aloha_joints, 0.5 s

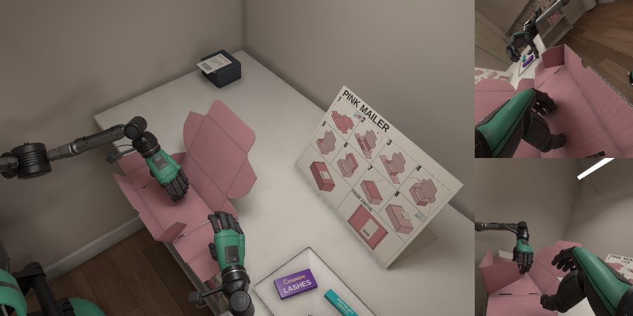R joints 32 36 -7 78 124 -68 -66, 569 -208 889, 17 80 -57, 44 46 78, 62, tips 15 8 124, 21 85 125, 4 85 125, -12 86 121, -28 88 109. L joints 57 18 -38 80 67 -81 -53, 571 30 818, 11 0 -99, -6 100 -1, 50, tips 15 -14 125, 21 -79 125, 4 -80 125, -12 -80 121, -28 -82 110. Torso joints 191. Base. Camera 288 -713 1820, 39 54 -75, 79 -61 -2
[1.000, 0.314, -0.656, 1.399, 1.162, -1.419, -0.927, 0.53, 0.015, -0.014, 0.125, 0.021, -0.079, 0.125, 0.004, -0.080, 0.125, -0.012, -0.080, 0.121, -0.028, -0.082, 0.110, 0.560, 0.631, -0.118, 1.365, 2.164, -1.188, -1.154, 0.64, 0.015, 0.008, 0.124, 0.021, 0.085, 0.125, 0.004, 0.085, 0.125, -0.012, 0.086, 0.121, -0.028, 0.088, 0.109, 0.191, 0.000, 0.000, 0.000]

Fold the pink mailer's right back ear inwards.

[0.984, 0.308, -0.662, 1.367, 1.162, -1.400, -0.957, 0.54, 0.015, -0.016, 0.125, 0.022, -0.085, 0.125, 0.004, -0.080, 0.125, -0.012, -0.081, 0.121, -0.028, -0.082, 0.109, 0.708, 0.649, -0.210, 1.191, 2.091, -1.073, -0.802, 0.70, 0.015, 0.006, 0.124, 0.021, 0.088, 0.125, 0.004, 0.088, 0.125, -0.012, 0.089, 0.121, -0.027, 0.090, 0.109, 0.190, 0.000, 0.000, 0.000]
